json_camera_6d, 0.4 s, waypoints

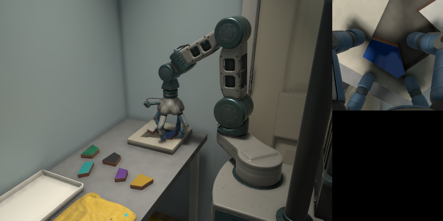R 20 90 1176, 2 92 38, 56 -33 76, 91, tips 0 -56 157, 50 0 157, 0 54 157, -46 0 157. Camera 579, -2 -92 -38
{"arm": {"position": [0.020, 0.090, 1.176], "rotation": [-0.830, -0.199, 0.521, 0.558, -0.327, 0.763], "gripper": 0.091, "thumb": [0.000, -0.056, 0.157], "index": [0.050, 0.000, 0.157], "middle": [0.000, 0.054, 0.157], "ring": [-0.046, 0.000, 0.157]}}

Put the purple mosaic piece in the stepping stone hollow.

{"arm": {"position": [0.021, 0.090, 1.176], "rotation": [-0.830, -0.199, 0.522, 0.558, -0.327, 0.763], "gripper": 0.084, "thumb": [0.000, -0.052, 0.157], "index": [0.052, 0.000, 0.157], "middle": [0.000, 0.051, 0.157], "ring": [-0.052, 0.000, 0.157]}}
